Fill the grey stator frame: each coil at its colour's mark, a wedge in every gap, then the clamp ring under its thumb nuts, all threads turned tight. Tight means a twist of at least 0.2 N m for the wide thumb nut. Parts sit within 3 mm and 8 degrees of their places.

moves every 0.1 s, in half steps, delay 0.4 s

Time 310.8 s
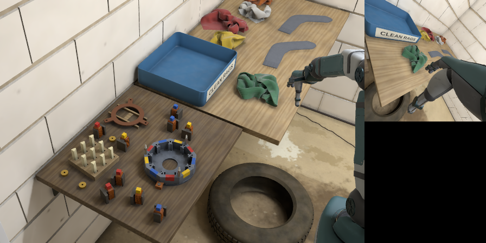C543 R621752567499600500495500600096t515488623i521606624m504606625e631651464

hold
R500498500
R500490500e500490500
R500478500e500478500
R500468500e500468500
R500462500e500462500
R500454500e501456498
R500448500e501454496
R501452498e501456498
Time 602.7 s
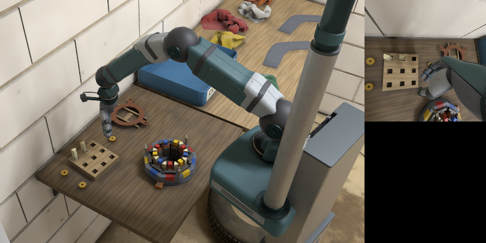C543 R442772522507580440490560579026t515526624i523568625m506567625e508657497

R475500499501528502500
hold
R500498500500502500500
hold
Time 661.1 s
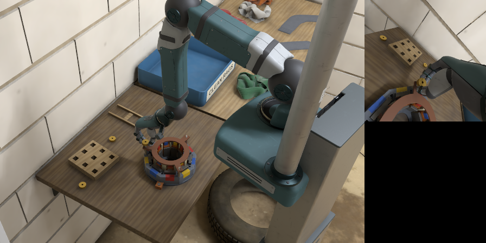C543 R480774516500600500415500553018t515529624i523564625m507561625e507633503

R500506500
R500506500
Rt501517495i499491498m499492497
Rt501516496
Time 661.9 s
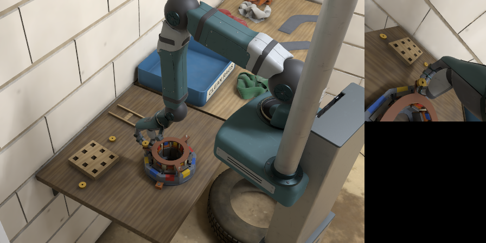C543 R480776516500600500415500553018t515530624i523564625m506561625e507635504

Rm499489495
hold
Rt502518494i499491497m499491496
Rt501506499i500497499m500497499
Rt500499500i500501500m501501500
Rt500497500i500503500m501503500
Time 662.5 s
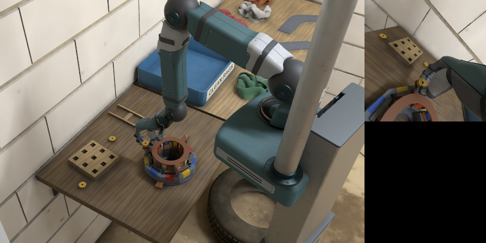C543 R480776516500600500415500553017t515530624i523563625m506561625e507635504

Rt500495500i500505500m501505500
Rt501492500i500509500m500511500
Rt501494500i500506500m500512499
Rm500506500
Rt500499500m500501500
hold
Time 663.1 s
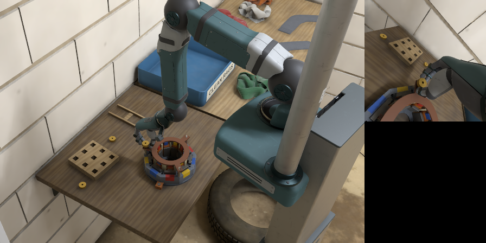C543 R480776516500600500415500553026t514526624i524567625m507565625e507635504

hold
hold
hold
hold
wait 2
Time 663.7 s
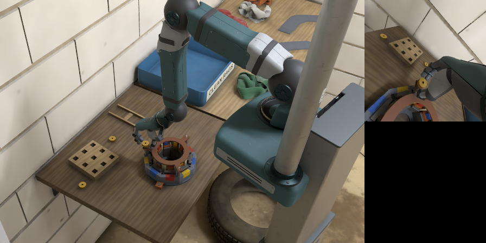C543 R480776516500600500415500553037t515521624i524572625m507573625e507635504

R479500494500496500500
R455500491500492500500
R449500501
R458498521t500502500
R474498536500504500500
R491498543499508502500t496507499
R516500538499510502500t492507499
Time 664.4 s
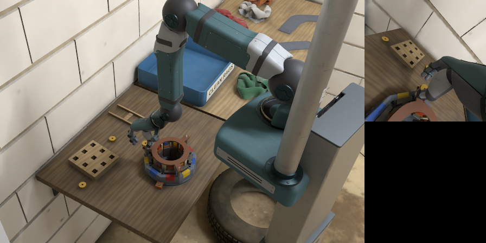C543 R474776515500600500413500550039t515518624i524572625m507573625e506635502

R534500525500508500500t490503499
R543502504t492499500
R536500486t495497501
R519500472500496500500t498496501
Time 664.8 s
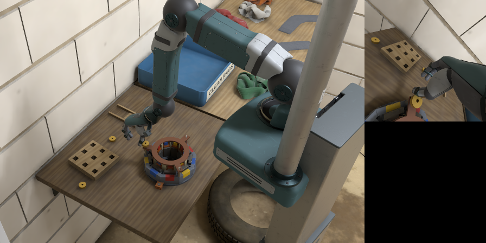C543 R470776522500600500415500553034t521523624i524572625m507573625e506636503

R500500465500492500500t501496501
R483502466500490500500t503496501
R471500472500492500500t508498501
R463500491t511503501
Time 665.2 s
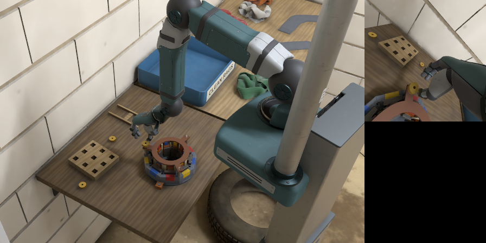C543 R477776522500600500417500556033t510525624i524572625m507573625e508635506

R461500513t511508500
R473500534500504500500t507512499
R491498543500506500500t501513498
R516498538502508501500t496510498
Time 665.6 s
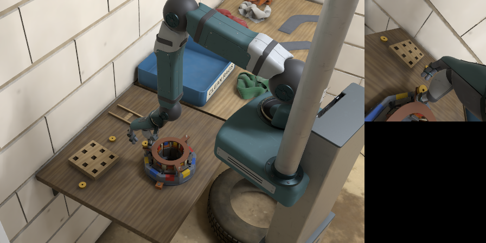C543 R474776515501600500414501550045t509513625i524572625m507573625e506635502

R532500526501508502500t494506499
R538502505500506500500t493500500
R535502488t493496501
R521502471500496500500t494492502
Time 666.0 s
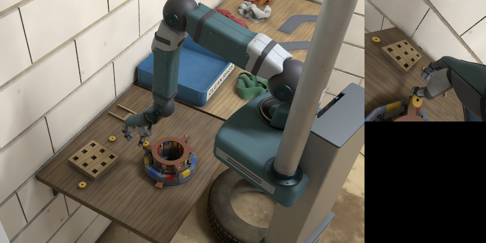C543 R470776521501600500415501553034t523524624i524572625m507573625e506636503

R506502460500492500500t497489502
R487502461500490500500t502487503
R474502469498492499500t507487503
R464502489500496500500t512496502
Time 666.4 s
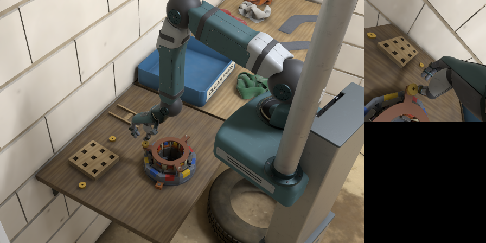C543 R477776522500600500417500556025t514533622i524572625m507573625e508635506

R462500514t515504501
R473500534500504500500t511509500
R489500545499508502500t506513499
R513500539500510500500t499515499
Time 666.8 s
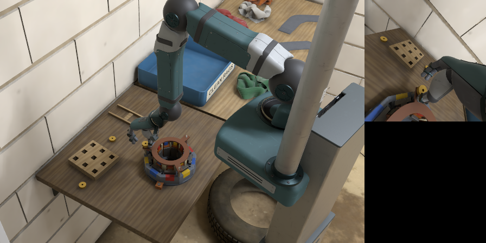C543 R474776515500600500414501550046t507512624i524572625m507573625e506635502

R529500528502508501500t492513499
R539500510502504501500t488506500
R537500488t488499501
R522502469500496500500t490493501
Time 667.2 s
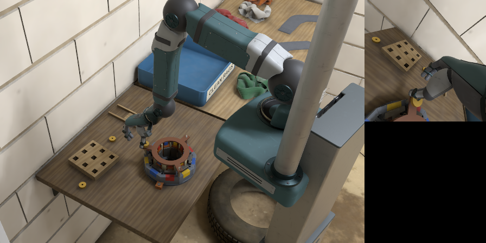C543 R471776521500600499415501553042t531516624i524572625m507573625e506636503

R503502457501492498500t492488502
R487504459501490498500t498485503
R477504466499490498500t504482504
R472504481t513480504
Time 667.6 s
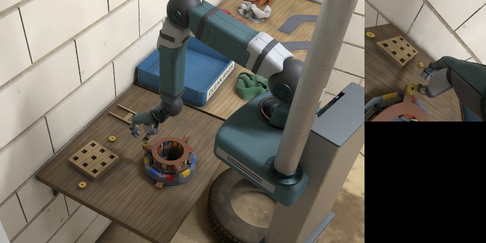C543 R477776523499600500417500556023t516535622i524572625m507573625e508635506

R471504500t519481505
R482504518498506499500t528484505
R499504531499510502500t533489505
R521504534499512502500t534492504
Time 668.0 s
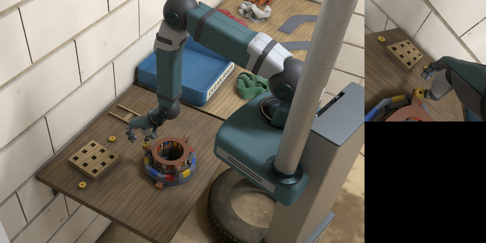C543 R473776517500600500413500550028t493529620i524572625m507573625e506635502

R541506525498512499500t528493502
R548506506498510499500t518492500
R548506485
R543506461500498500500t503482502
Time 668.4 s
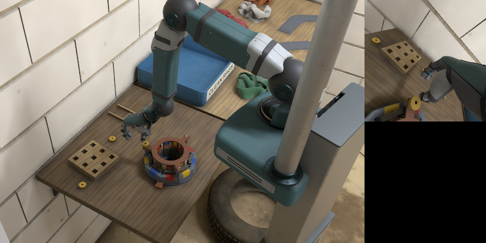C543 R469775521500600501414500551037t509521624i524572625m507573625e506635502

R540506445501494498500t499474504
R531506453499494498500t497465506
R527504466t495455507
Rt488452506
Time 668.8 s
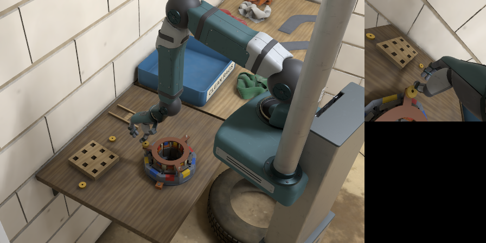C543 R476775523499600500417499556020t530537620i524572625m507573625e508635506

Rt488490500
Rt491513499
Rt493519499
Rt497514499
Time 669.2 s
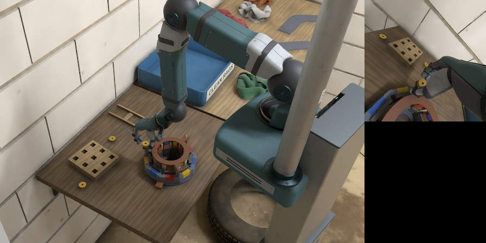C543 R480776515500600500415500553047t527510625i524572625m507573625e507635504

Rt499507500
R496500501500498500500
R473500494500494500500
R453500490500492500500
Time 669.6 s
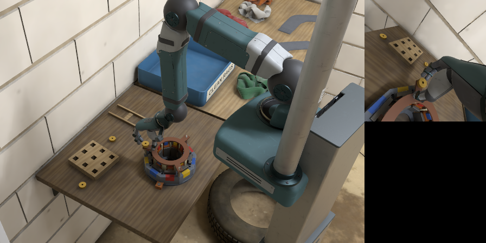C543 R480776516500600500415500553041t516516624i524572625m507573625e507635504

R450500500
R457500518
R474500536500504500500t499503499
R494500542500508500500t498503499
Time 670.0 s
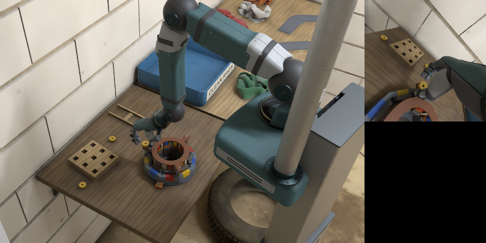C543 R477776515500600500414500551037t516520625i524572625m507573625e506635503

R518498537500508500500t495502499
R535500523500508500500
R541500504500506500500t496498500
R536502486t498495501
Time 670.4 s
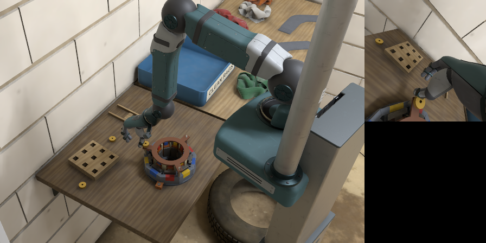C543 R469776519500600500414500551035t519522624i524572625m507573625e505636502

R521502471500496500500
R503502461500492500500t502492502
R484502462500490500500t505493502
R471502470500492500500t510497501
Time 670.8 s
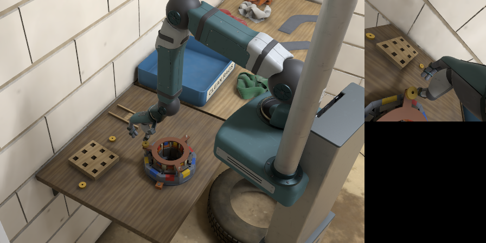C543 R475776523500600500417500556030t512527623i524572625m507573625e508636506

R463500491500494500500t511504501
R462500514t508508500
R478500531500504500500t504509499
R494500540499508502500t500508499
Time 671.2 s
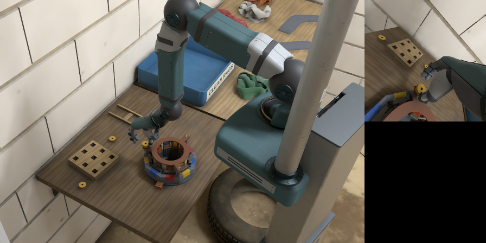C543 R475776516500600500414500551045t508513625i524572625m507573625e506635503

R516498536499510502500t496506499
R532500524500508500500t494503499
R541500504t494499500
R538502484
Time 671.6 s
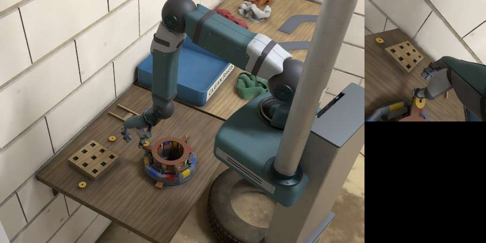C543 R469776519500600500414500551037t522520625i524572625m507573625e505636502

R532502462500496500500t496492501
R528502448500494500500t500489502
R517502459t505487502
R505500483500498500500t507492502
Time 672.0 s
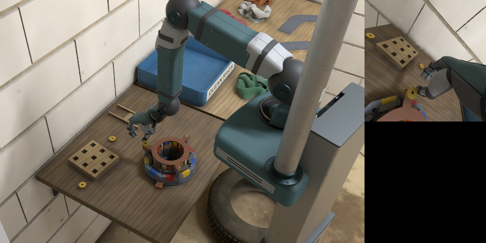C543 R475776523500600500417500555027t515530623i524572625m507573625e508636506

Rt503499500
Rt501502500
hold
R499500498t500502500
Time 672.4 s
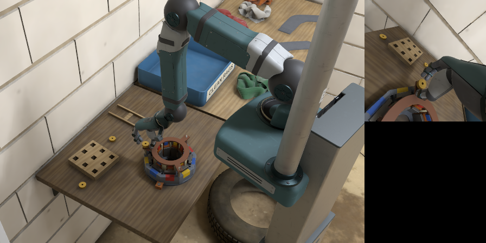C543 R479776516500600500415500553038t513520624i524572625m507573625e507635504

hold
hold
R479500494500496500500
R459500490500492500500
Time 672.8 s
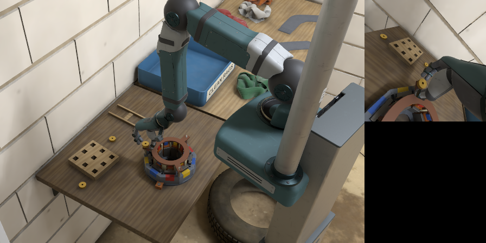C543 R480776516500600500415500553037t515520624i524572625m507573625e507635503

R451500502
R458498521
R475498534500504500500t499502500
R494500542500508500500t497504499
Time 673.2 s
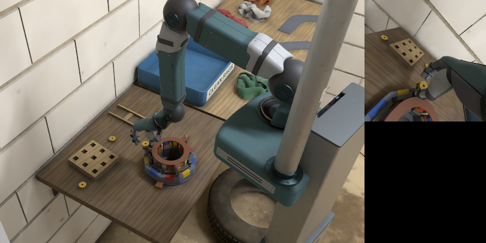C543 R477776515500600500414500551037t515521624i524572625m507573625e506636503

R516500538500510500500t493504499
R534500525500508500500t492501499
R543500504t493498500
R540502485t496495501
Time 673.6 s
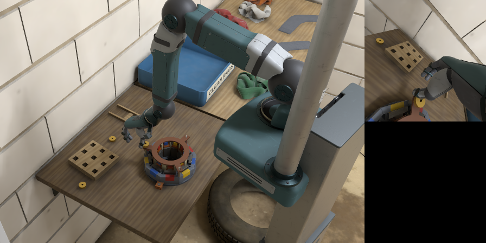C543 R470776519500600500414500551037t521520625i524572625m507573625e505636502

R532502462500496500500t498494501
R525502451500494500500t501494501
R515500465t504495501
R505500485500498500500t504498500
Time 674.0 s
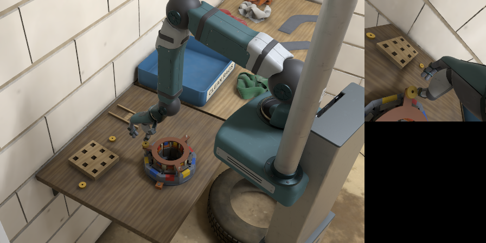C543 R476776523500600500417500555031t512526623i524572625m507573625e508636506

R501500498t503500500
Rt502501500
hold
hold
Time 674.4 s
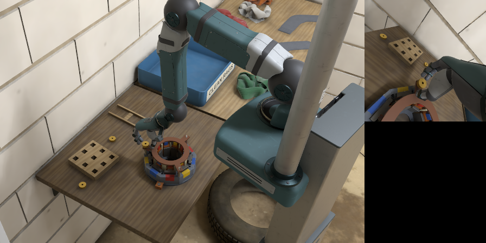C543 R480776516500600500415500553037t512520624i524572625m507573625e507636504

R476500495500496500500
R456500493500492500500
R451500502
R459498519500500500500t500502500
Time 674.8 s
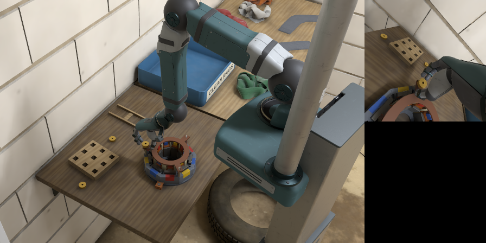C543 R480776515500600500415500553037t515521624i524572625m507573625e507636503

R473498536500504500500
R491500545500508500500t497506499
R515500540500510500500t493507499
R534500525500508500500t490503499
